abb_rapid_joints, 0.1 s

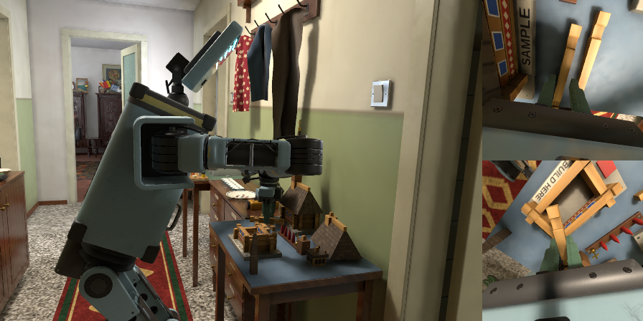R joints 114 21 -101 111 -94 80 -59, 403 -45 122, 0 -1 -100, 50 86 0, 14. L joints 97 42 -92 93 -103 78 -41, 516 232 37, 0 0 -100, -100 6 0, 25. Torso joints 436. Base. Camera -41 -1168 517, 29 94 -16, 96 -29 3
T_ROB_R: MoveAbsJ [113.7,21.3,-101.1,111.4,-93.7,80.0,-59.4], vmax, fine, tool0;
T_ROB_R: g_MoveTo 14.1;
T_ROB_L: MoveAbsJ [97.3,41.8,-92.1,93.0,-102.9,78.2,-40.8], vmax, fine, tool0;
T_ROB_L: g_MoveTo 25.1;
Set_torso [436.2];
Set_base [0.0,0.0,0.0];

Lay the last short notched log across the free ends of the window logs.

T_ROB_R: MoveAbsJ [113.3,12.1,-101.0,107.0,-92.8,79.4,-71.2], vmax, fine, tool0;
T_ROB_R: g_MoveTo 0.1;
T_ROB_L: MoveAbsJ [97.1,41.8,-92.2,92.9,-102.9,78.1,-40.8], vmax, fine, tool0;
Set_torso [437.0];
